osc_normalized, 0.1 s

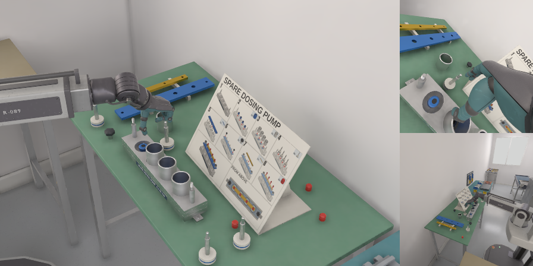R 644 -99 136, 0 0 -100, 96 28 0, 82, tips 15 -1 122, 23 95 122, 6 96 123, -9 31 77, -18 31 68. Base. Camera 88 -1390 1220, 38 68 -63, 87 -49 -1

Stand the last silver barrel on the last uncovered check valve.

[0.080, 0.118, -0.001, 0.005, 0.002, -0.035, -0.76, 0.000, 0.000, 0.000, 0.000, 0.000, 0.000, 0.000, 0.000, 0.000, 0.000, 0.000, 0.000, 0.000, 0.000, 0.000, 0.000, 0.000, 0.000]
